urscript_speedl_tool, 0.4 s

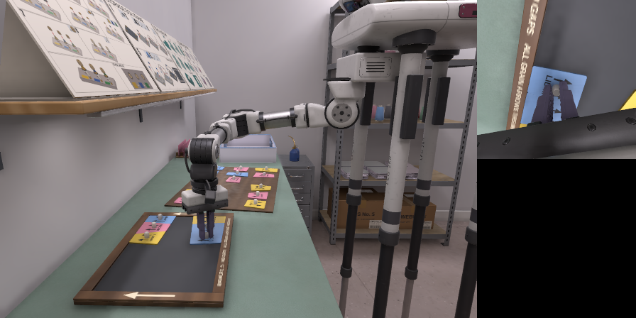R -89 380 738, 0 100 0, -88 0 -48, 12. Base. Camera 410, 0 23 97, 100 1 0

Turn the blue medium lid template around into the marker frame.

speedl(in_tool([0.000, 0.000, 0.000, 0.00, 0.00, 0.00]), a=5)
rq_move(196)
set_base([0.000, 0.000, 0.000])
